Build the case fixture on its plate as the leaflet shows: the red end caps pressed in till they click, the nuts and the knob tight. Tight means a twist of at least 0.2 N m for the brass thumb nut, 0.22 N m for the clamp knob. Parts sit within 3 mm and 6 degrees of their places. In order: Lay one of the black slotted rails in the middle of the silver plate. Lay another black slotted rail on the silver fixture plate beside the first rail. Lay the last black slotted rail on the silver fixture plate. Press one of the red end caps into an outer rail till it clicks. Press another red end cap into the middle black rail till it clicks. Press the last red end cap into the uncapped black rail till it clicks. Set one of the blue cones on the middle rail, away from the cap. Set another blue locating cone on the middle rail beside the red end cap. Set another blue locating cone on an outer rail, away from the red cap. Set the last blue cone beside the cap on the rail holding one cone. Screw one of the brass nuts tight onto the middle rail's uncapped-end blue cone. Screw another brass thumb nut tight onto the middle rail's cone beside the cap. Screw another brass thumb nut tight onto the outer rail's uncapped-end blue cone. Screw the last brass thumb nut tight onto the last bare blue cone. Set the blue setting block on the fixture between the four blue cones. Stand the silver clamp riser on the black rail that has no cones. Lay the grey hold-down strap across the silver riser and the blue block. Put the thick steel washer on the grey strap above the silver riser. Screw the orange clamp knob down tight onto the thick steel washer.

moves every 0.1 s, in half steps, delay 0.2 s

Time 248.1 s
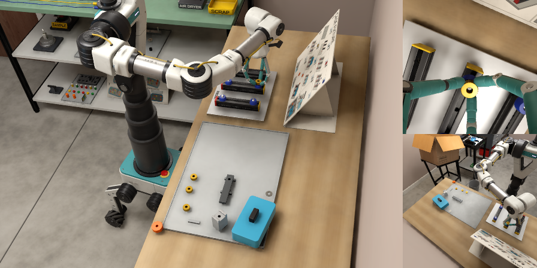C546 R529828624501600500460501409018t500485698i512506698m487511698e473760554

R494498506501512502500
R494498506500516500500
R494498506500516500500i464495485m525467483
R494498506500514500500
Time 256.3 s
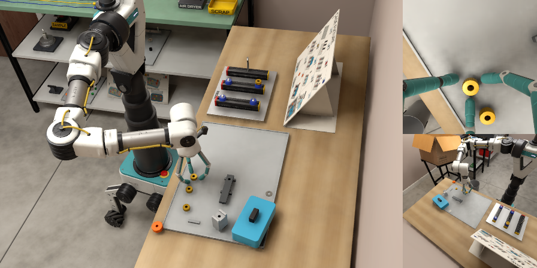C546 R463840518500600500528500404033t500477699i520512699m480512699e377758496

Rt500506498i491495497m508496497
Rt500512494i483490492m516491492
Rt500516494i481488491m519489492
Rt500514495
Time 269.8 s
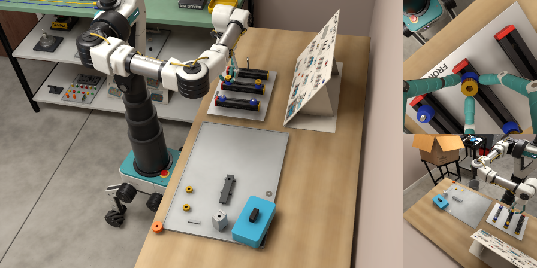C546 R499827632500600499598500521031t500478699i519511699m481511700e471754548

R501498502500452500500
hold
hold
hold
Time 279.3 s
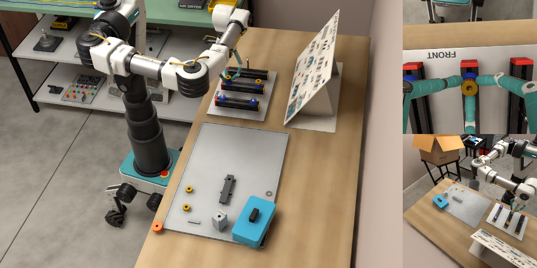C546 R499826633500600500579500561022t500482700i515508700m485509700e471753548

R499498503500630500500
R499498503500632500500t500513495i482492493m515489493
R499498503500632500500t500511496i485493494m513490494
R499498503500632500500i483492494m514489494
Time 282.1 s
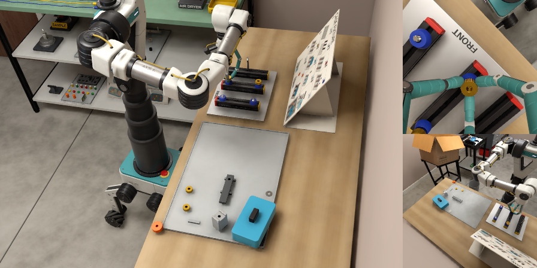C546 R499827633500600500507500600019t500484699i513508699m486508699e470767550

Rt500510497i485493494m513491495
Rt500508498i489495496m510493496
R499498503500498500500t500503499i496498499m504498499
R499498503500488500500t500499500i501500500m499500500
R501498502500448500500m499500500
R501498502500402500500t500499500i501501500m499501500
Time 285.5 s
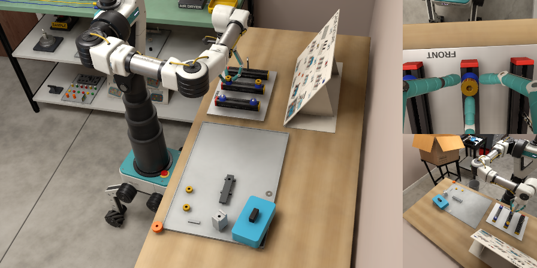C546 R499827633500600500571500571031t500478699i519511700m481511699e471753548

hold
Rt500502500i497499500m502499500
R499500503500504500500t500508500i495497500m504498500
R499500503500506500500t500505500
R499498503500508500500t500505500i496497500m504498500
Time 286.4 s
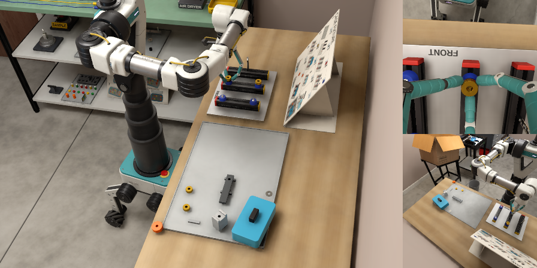C546 R499827633500600500570500572022t500482700i515508700m485509700e471753549

R499498503500628500500t500517494i478490491m519487492
R499498503499632498500m518486492
R499498503499632498500
R499498503500632500500
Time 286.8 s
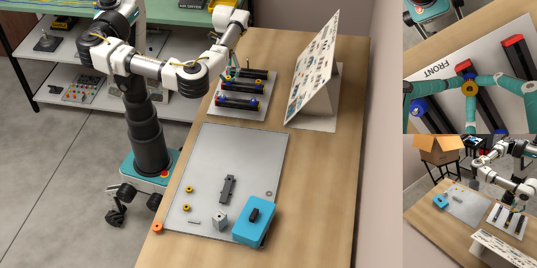C546 R499827633500600500598500518019t500484699i514507699m487510699e471754548

R499498503500632500500i478491491
R499498503500632500500
R499498503500632500500
R499498503500632500500
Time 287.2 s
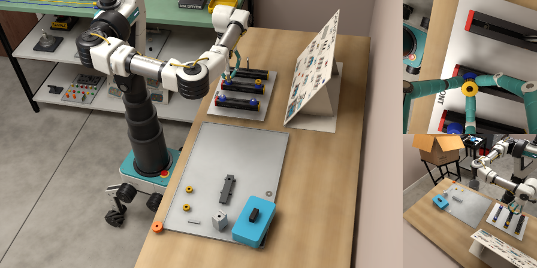C546 R499827633500600500581500442019t500484699i514507699m487509699e471755549

R499498503500632500500
R499498503499630498500e498518501
R499498503499630498500m518485492
R499498503499632498500
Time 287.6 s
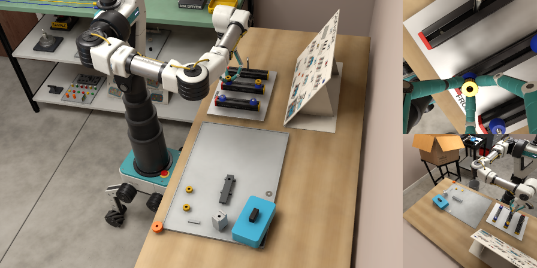C546 R499827633500600500514500401019t500484699i514507699m486509699e471757549

R499498503500632500500
R499498504500632500500
R499498504500632500500
R498498505500632500500
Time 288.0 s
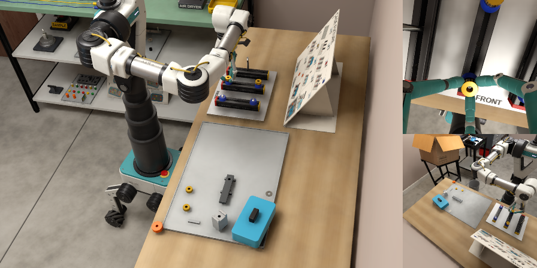C546 R499827632500600500439500421019t500484699i513508699m486509699e471760549

R498498505500632500500
R499498504500630500500
R499498504500630500500
R499498504499632498500
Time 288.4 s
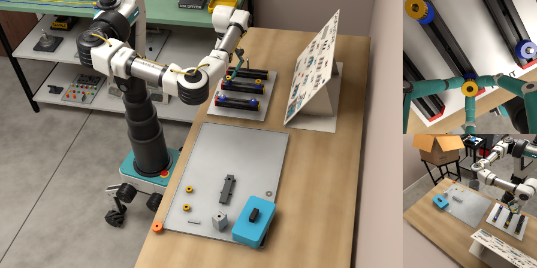C546 R499827632500600500401500489019t500484699i514508699m486509699e471762549

R499498504499632498500
R499498504500632500500
R499498504500632500500
R499498504500632500500
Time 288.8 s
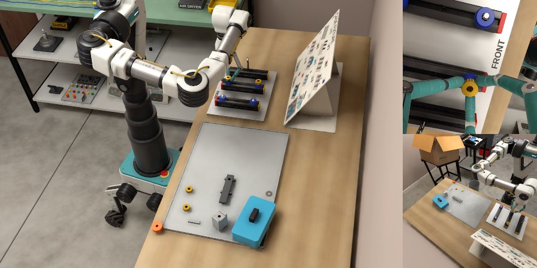C546 R499827632500600500423500564019t500484699i514508699m486509699e470764549

R499498504500624500500
R499498504500586500500
R501498504500544500500
hold
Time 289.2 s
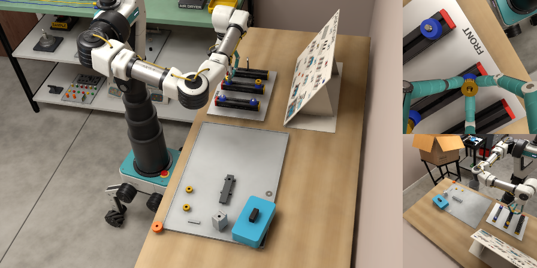C546 R499827633500600500491500600019t500484699i513508699m486508699e470767550

hold
hold
R499498504500496500500t500511497i483493494m513489494
R499498504500486500500t500504499i494498498m505496498
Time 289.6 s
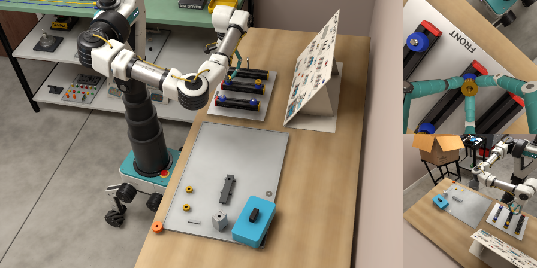C546 R499827633500600500511500599019t500484699i514507699m486508699e470768550

R499498504500446500500t500499500i501500500m499500500
R501498502500402500500i501501500m499501500
R501498502500372500500t500499500i502501500m499501500
R501498502500362500500t500499500i502501500m499502500
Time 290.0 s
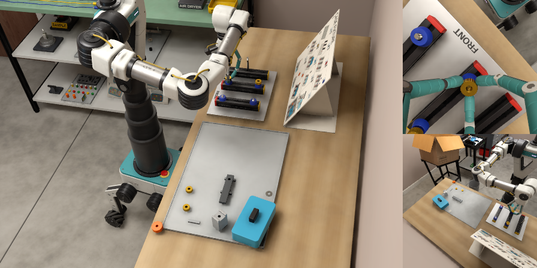C546 R499827633500600500492500600022t500482699i515508699m484508699e470768550

R499498503499358498500t500498500i502501500m498502500
R499498503500358500500
R499498503500358500500i501500500m498501500
R498500501498358501500t500499500i502501500
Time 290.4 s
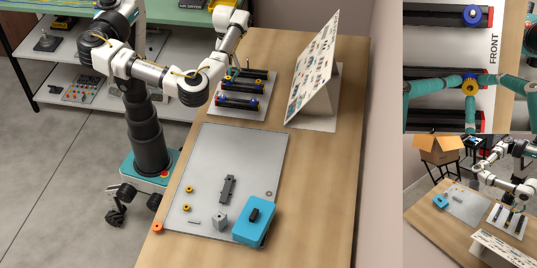C546 R499827633500600500421500561027t500480699i517510700m483510699e471764550

R499500503500358500500t500499500
R499498503500358500500t500499500m499500500
R499498503500358500500t500499500
R499498503500358500500
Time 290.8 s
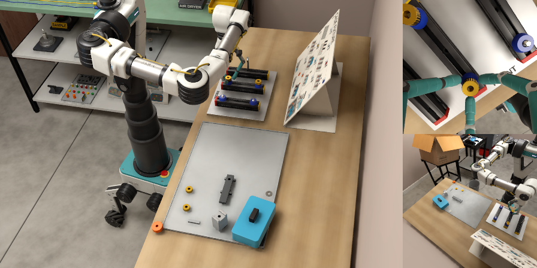C546 R499827633500600500402500479030t500479699i519511700m482511699e471761549

R499498503500358500500
R499498503500358500500
R499498503500358500500
R499498503500358500500
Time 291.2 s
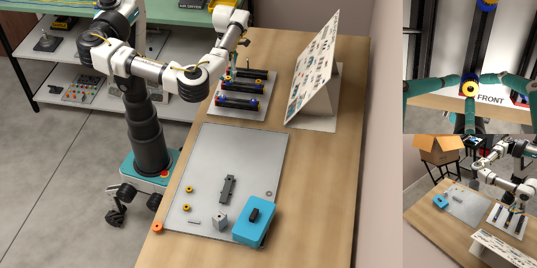C546 R499827633500600500452500412031t500478699i519511700m481511699e471759549

R499498503500358500500
R499498503500358500500
R499498503500358500500
R499498503500358500500
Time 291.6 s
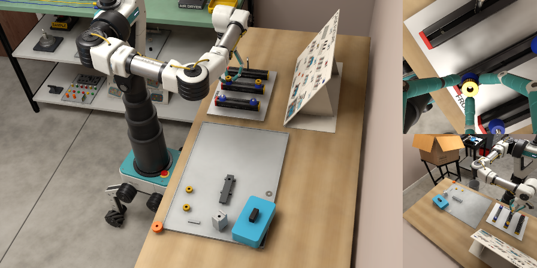C546 R499827633500600500536500407031t500478699i519511700m481511699e471757549

R499500503498356501500
R499500503498356501500
R499498503498358501500
R499498503500358500500
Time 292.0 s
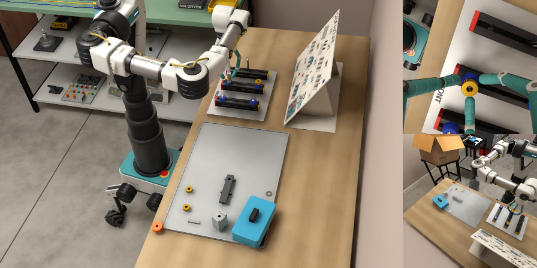C546 R499827633500600500595500468031t500478699i519511700m481511699e471755549

R499498503500358500500
R499498503500366500500
R499498503498406501500
R499498503498452501500
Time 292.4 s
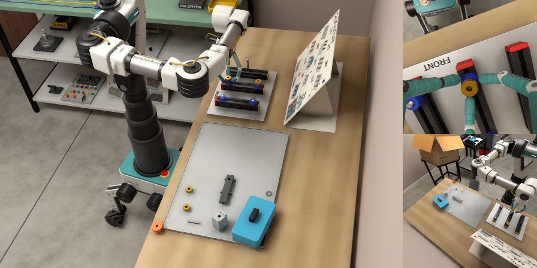C546 R499827633501600500586500551031t500478699i519511700m481511699e471754549

hold
hold
hold
R499498503500504500500t500502500i497499500m502499500
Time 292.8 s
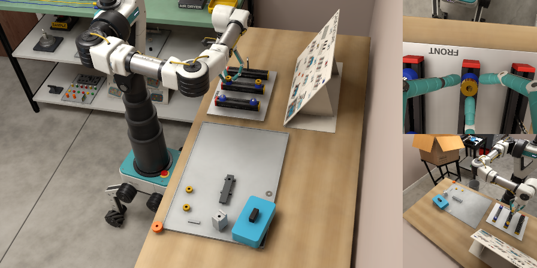C546 R499827633500600499566500575031t500478699i519511700m481511699e471753549

R499498503500506500500t500504500i495498500m504498500
R499500503500508500500t500504500
R499500503500516500500t500504500i496497500m504498500
R501500502500550500500t500505500i496497500m504498500
R501498502500592500500t500501500i499499500m501499500
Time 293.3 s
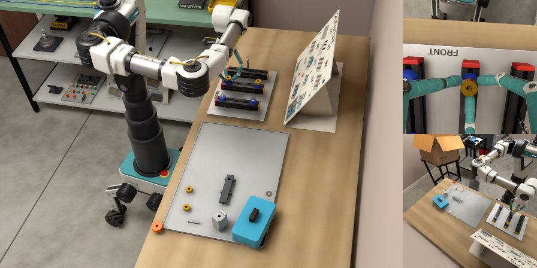C546 R499827633500600500568500573024t500481699i515509700m484509699e471753549

R499498503500620500500t500506498i491496497m507494497
R499498503500632500500t500513495i482492493m515489494
R499498503500634500500t500512495i483493493m513490494
R499498503499636498500t500510497
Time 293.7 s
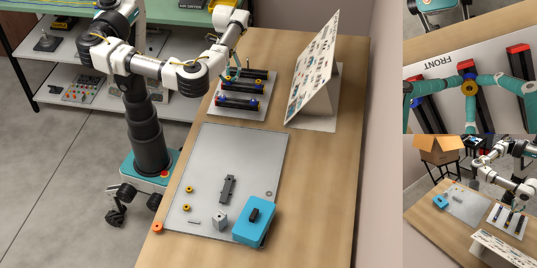C546 R499827633500600500593500536022t500482700i515508700m486510700e471754549

R499498503499636498500t500511496i483491493m515490493
R499498503499634498500t500513496i481490492m517489493
R499498503502634499500t500515495i480488491m519488492
R499498503502634499500
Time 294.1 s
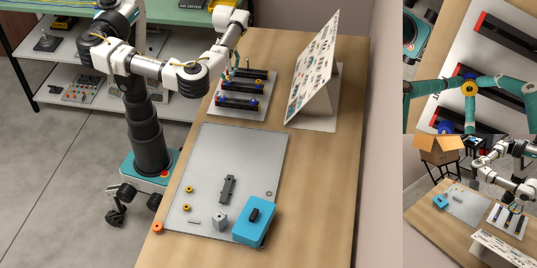C546 R499827633500600499590500456019t500483699i513508699m486508699e471755549

R499498503500634500500
R499496503500634500500
R499496503500636500500
R499496503499636498500
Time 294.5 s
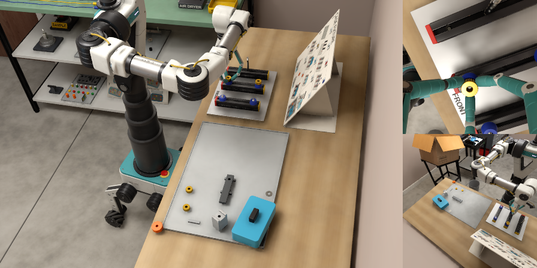C546 R499827632500600500530500404019t500484699i513508699m486508699e471756548

R498498505500636500500e498520501
R498498505500630500500
R499496504500608500500
R499496503500584500500i478489491
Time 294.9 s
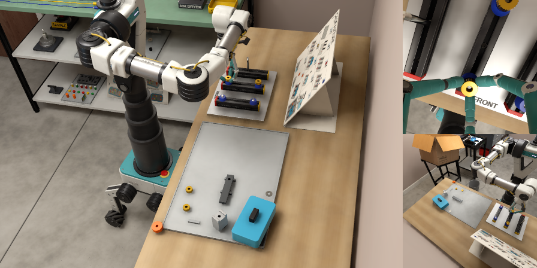C546 R499827632500600500450500413019t500484698i513508699m486509699e471758549

R499496504499568498500
R499496504500560500500
R499496504500558500500
R499496504500558500500
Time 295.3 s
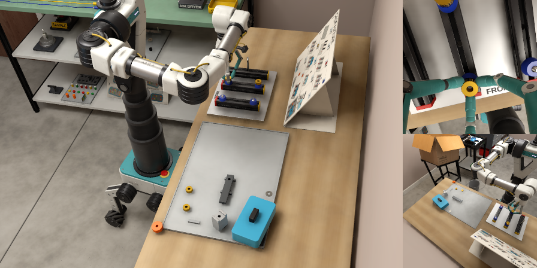C546 R499827632500600500411500455019t500484698i513508699m486509699e471761549

R499496504500558500500
R499496504500558500500
R499496504500558500500
R499496503500556500500i478491491m518486492
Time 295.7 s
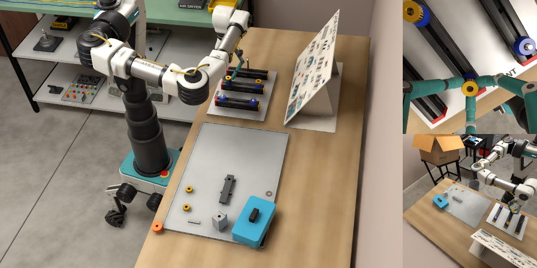C546 R499827632500600500401500489019t500484698i514508699m487509699e471762549

R499496504500546500500
R499496504500532500500i476493491m516483492
R499496504497524499500
R499498503500494500500
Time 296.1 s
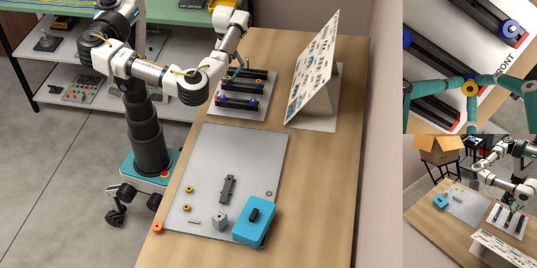C546 R499827632500600500403500523019t500484698i514506699m488511699e471763549

Ri476494491m516482492
hold
hold
Ri479490491
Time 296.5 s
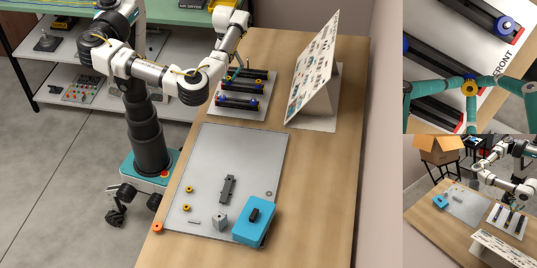C546 R499827632500600500403500526019t500484698i513508699m487510699e470763549

Rt500509497i486493495m511489495
R499498504500498500500t500502499i497498499m503497499
R499498504500494500500t500499500i501500500m499500500
R499498504500492500500t500499500i501501500m499501500
R499498503500492500500t500499500i501501500m498501500
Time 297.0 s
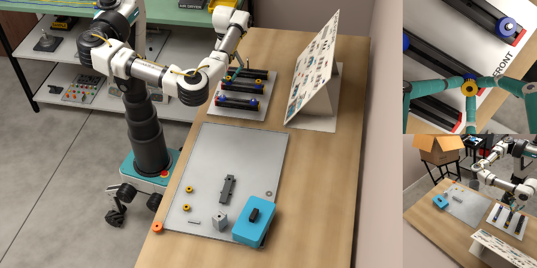C546 R499827632500600500403500524020t500483699i513509699m487510699e470763549

R499498503500492500500t500498500i501501500m497501500
R499498503500478500500t500498500i501501500
R499498503499442498500
R499498503499404498500i502501500
